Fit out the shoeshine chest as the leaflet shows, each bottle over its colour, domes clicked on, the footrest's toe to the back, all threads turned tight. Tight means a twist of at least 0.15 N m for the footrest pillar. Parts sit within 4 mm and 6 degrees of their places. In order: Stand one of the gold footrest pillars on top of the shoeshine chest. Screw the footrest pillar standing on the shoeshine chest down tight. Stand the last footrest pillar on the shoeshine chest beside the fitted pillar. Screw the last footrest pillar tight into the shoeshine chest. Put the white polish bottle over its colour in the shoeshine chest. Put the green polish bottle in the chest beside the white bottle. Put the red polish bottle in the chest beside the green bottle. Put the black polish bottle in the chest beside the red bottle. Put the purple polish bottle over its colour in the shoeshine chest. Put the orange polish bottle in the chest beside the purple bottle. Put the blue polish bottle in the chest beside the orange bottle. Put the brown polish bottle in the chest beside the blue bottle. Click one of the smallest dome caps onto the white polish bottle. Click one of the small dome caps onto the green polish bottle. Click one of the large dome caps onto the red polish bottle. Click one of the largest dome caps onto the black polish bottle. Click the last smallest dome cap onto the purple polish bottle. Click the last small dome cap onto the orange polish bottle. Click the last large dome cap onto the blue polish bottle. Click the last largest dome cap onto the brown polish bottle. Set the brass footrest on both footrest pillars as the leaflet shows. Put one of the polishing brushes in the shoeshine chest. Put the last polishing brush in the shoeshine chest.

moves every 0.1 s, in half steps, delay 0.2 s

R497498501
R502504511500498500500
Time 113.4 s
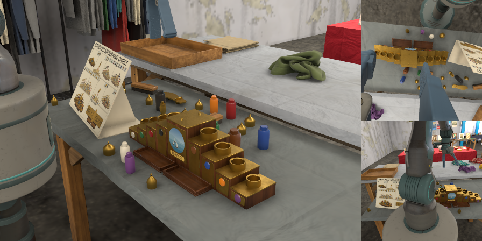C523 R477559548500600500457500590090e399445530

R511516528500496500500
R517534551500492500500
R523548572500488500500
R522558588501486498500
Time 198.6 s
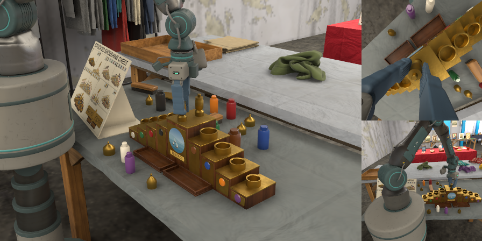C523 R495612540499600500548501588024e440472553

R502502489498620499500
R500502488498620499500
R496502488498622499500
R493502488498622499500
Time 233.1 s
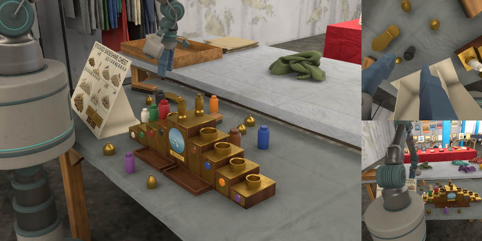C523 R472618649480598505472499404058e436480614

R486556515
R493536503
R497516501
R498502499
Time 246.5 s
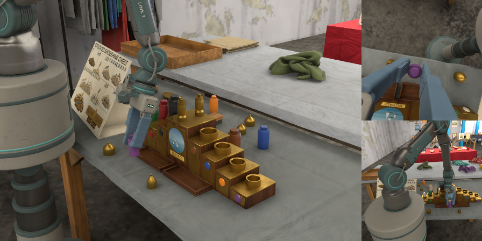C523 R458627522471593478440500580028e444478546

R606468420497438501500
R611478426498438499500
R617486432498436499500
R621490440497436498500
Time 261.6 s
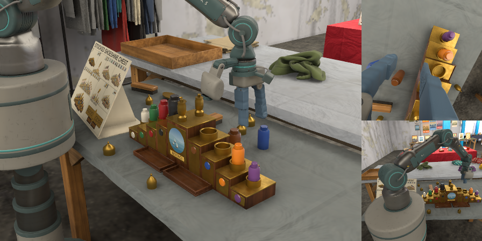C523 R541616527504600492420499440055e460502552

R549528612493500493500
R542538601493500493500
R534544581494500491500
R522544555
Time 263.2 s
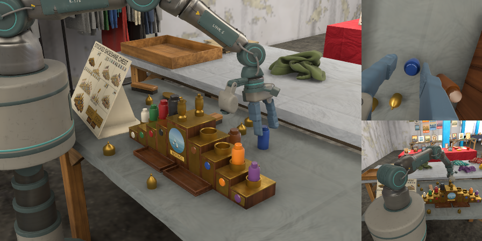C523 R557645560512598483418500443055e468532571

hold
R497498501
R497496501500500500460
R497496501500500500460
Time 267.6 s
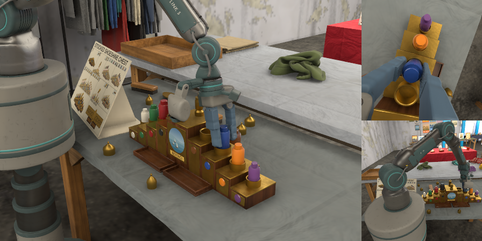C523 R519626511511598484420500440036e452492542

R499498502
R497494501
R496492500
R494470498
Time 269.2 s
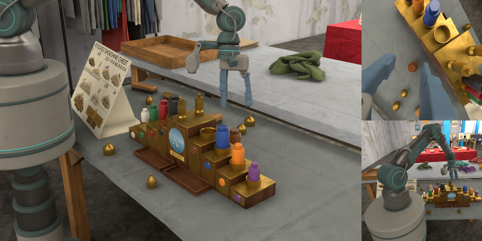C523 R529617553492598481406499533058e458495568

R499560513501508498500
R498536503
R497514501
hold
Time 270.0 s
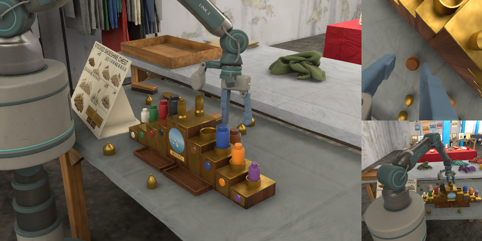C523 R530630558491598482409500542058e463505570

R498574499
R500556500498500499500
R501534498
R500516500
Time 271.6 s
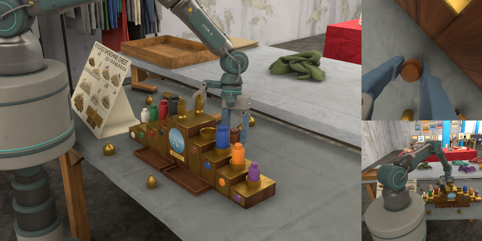C523 R530646557492598480409501542040e466518570

hold
R498476499
R499450497500498500500
R502420489500494500500
R505402477500488500500
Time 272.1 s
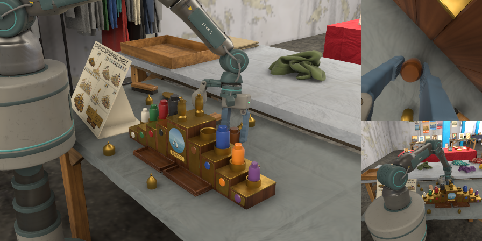C523 R530642557492598479409501541040e465514570

R509394456500478500500
R508394439500466500500
R502402426499452502500
R491410418499444502500
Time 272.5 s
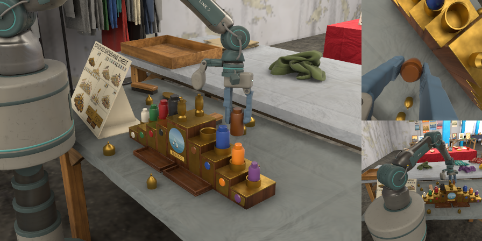C523 R532622548496598479403501526040e460500566

R475426420497438501500
R459438426497436501500
R443454437497436501500
R429470448499438502500
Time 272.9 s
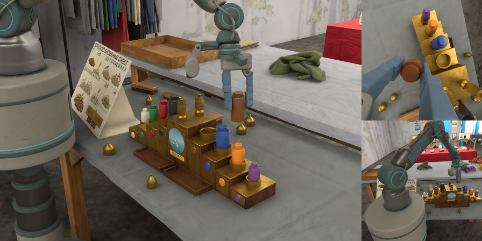C523 R528606532505597478402501481040e451484557

R426492464499446502500
R431512477499458502500
R453528489499474502500
R474532495500488500500
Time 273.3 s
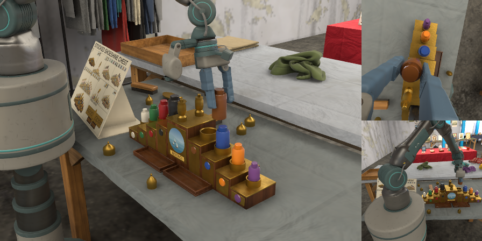C523 R513604523513597481417500445040e441473552

R488520500500496500500
hold
hold
hold
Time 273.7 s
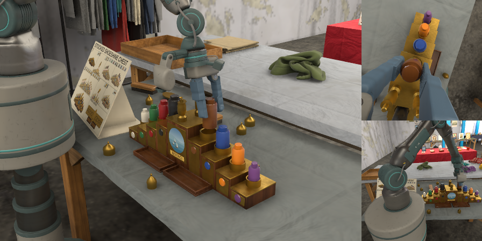C523 R510609523513597482420500440040e442474550

R494506501
R494516501
R494524501501500498500
R496528500
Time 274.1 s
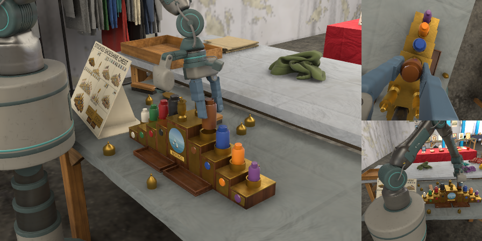C523 R510611523513597482420500440040e442475550

R497526501
R497522501
R498510503
hold
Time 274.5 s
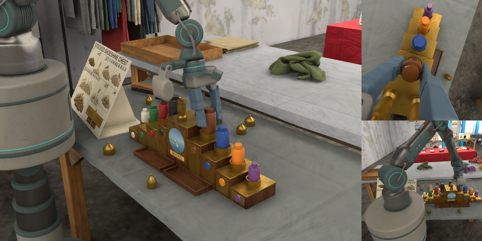C523 R509617523514598483420500440040e445479549

R497500501
hold
R497500501500500500512
hold
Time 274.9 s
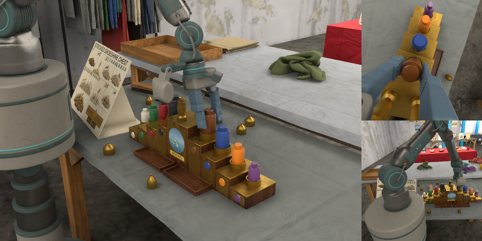C523 R509617523514598483420501440040e445479549

hold
hold
hold
R496494500
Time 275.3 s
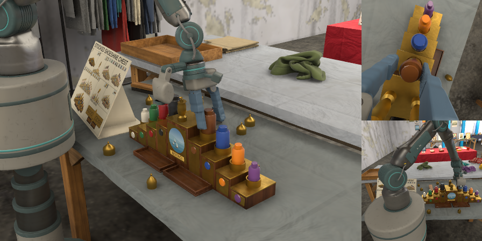C523 R509618523514597483420501440053e445479549

R494484498
R494456498
R496424500
R494396506502498501500
R486382515501496503500
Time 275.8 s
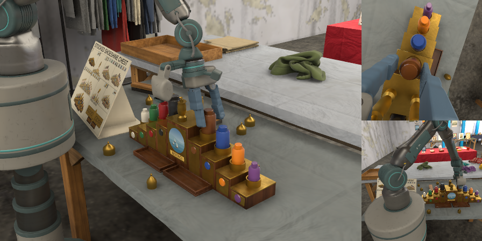C523 R509612522514597482420501440053e441474550

R466386535503490507500
R443400556505484508500
R426424574506480509500
R414444585507478512500
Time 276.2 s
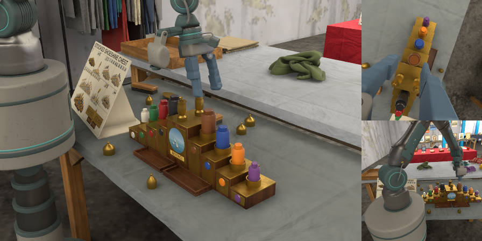C523 R504589527513598484423500436053e427459555

R408462591507476514500
R406474594507474514500
R405484596507474514500
R405490596506474516493
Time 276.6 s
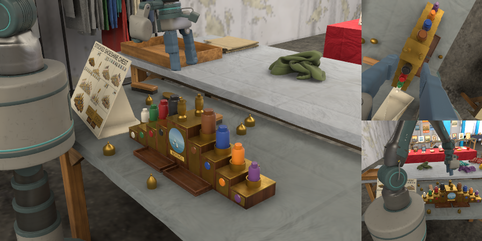C523 R487579545507599490435497424053e412449564

R404494595506474516500
R404498595506474513500
R402504597504474512500
R402506597504474512500
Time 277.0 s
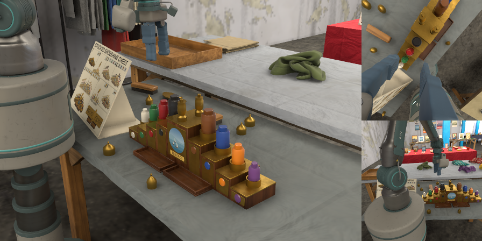C523 R468577564499600494451495413046e401444570

R404510595503474514500
R405512593503474514500
R405514593502474511500
R405516593502474508500
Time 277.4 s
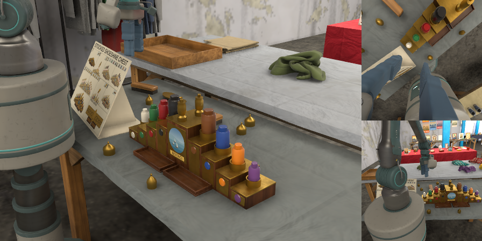C523 R449579584492600494468492405046e393442576

R405518593502474508500
R405522593502476508500
R407524590502476508500
R408524588501476506500
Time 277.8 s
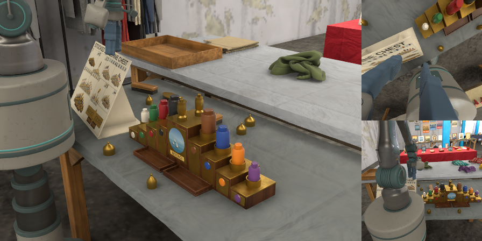C523 R430582604488599492487491401046e388442583

R408526588501476506500
R408530588503474507500
R410532589503474507500
R410534589504476505500
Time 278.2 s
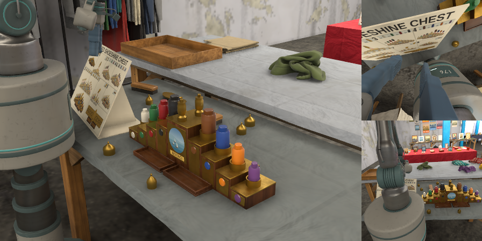C523 R411588622487599489505489401046e387444595

R408536588506476506500
R409540587506476506500
R412544586506476506500
R412548586506476506500
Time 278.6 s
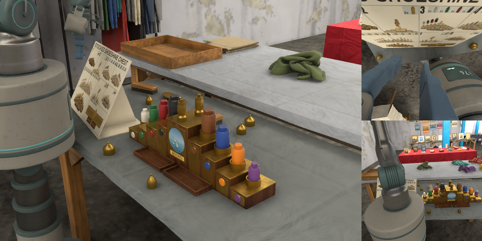C523 R393595641487598487523491403046e383449611

R413552584506478506500
R413556580506478506500
R417562578507478507500
R421570575507478507500
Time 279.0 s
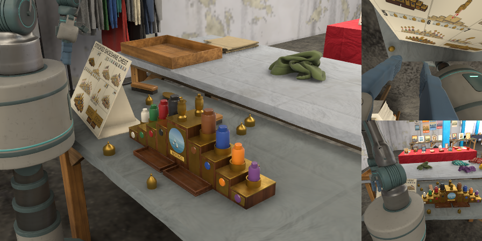C523 R376606659487598487540493408046e376458630

R427580570505480508500
R434590562506484506500
R449592546504488505500
R464584530504492505500
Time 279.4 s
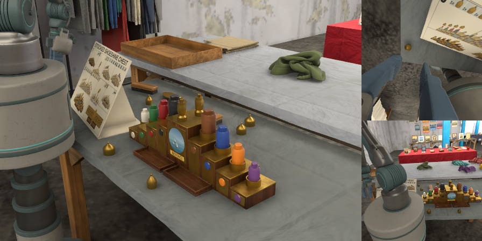C523 R360621675484598487553497416046e368474647

R482570517503496502500
R491554506
R497530501
R498508499502500501500
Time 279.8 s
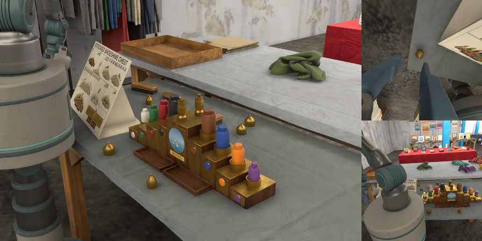C523 R354638681484598487558499418046e365487657

R499498497
hold
hold
hold
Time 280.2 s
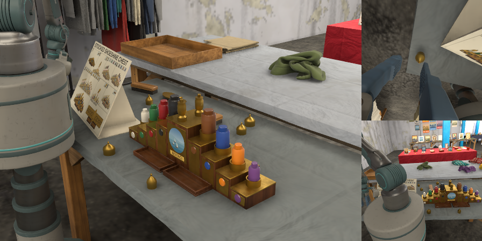C523 R354640681483598488558500419046e365488657

R500498496
hold
R500498496
hold
hold
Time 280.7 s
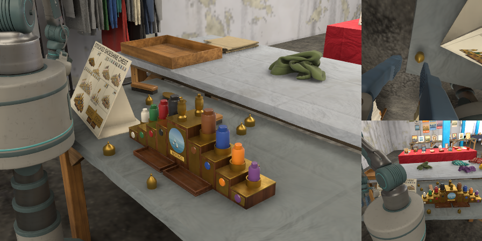C523 R354640681483598488558500419046e365488657

hold
R499524490
R501550484
R501560487
R500552496
R497534501
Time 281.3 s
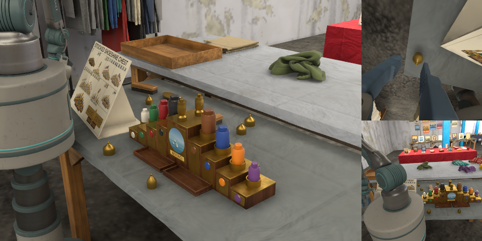C523 R354647679483598488558500419046e365495661

R497516501
R497504501
hold
hold
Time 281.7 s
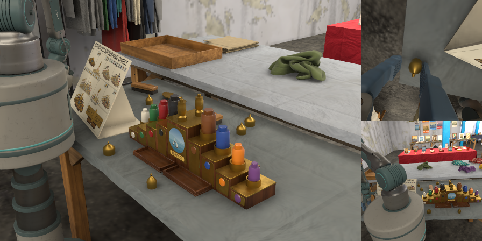C523 R354654680483598488558500419046e365499663

R498500499502500501460
R498500499502500501460
R498500499500500500460
R498500499500500500460
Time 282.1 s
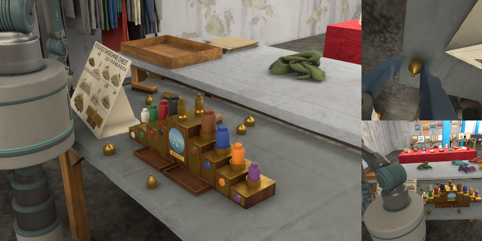C523 R354654680483598489558501418041e365499663

R499500497
hold
hold
hold
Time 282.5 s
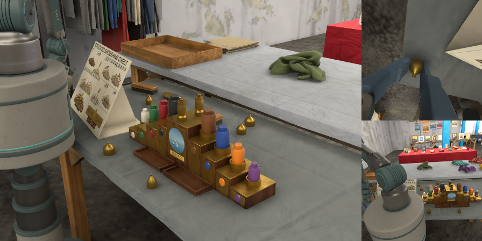C523 R354654680483598489558501419028e365499663

R500474496
R502446494
R508416491500502500500
R516400482500504500500
R530388472500510500500
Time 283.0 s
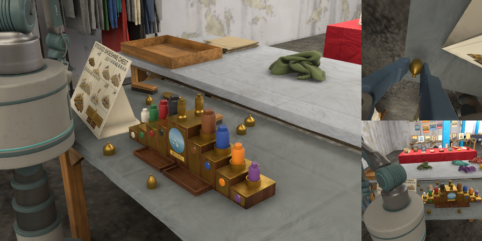C523 R355644679483598489557501418028e366491659

R545386460498516499500
R558394450497520501500
R567402443497520501500
R576412437498522499500
